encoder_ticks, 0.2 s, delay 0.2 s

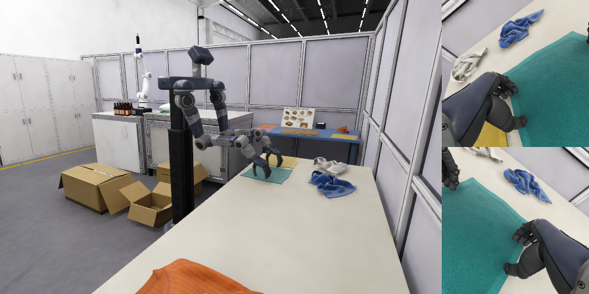R joints -54 26 64 83 -5 -60 -18, 544 -94 828, 0 14 -99, 99 12 2, 52, tips 15 13 125, 21 80 126, 4 80 125, -13 81 121, -28 83 109. L joints 8 17 -19 82 7 -59 10, 554 122 828, 1 -14 -99, -100 5 -2, 51, tips 15 -14 124, 21 -80 125, 4 -80 125, -13 -81 122, -27 -83 109. Torso joints 639. Base. Camera 943 -1385 1346, -45 86 -25, 89 46 1
1429,2347,2773,2991,1991,1362,1848,52,15,13,125,21,80,126,4,80,125,-13,81,121,-28,83,109,2142,2241,1834,2982,2127,1373,2164,51,15,-14,124,21,-80,125,4,-80,125,-13,-81,122,-27,-83,109,639,0,0,2048

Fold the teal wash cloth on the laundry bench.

1429,2343,2773,2982,1994,1373,1848,52,15,14,125,21,80,126,4,80,125,-13,81,121,-28,83,109,2142,2236,1834,2976,2127,1384,2162,52,15,-13,124,21,-80,125,4,-80,125,-13,-81,122,-27,-83,109,639,0,0,2048
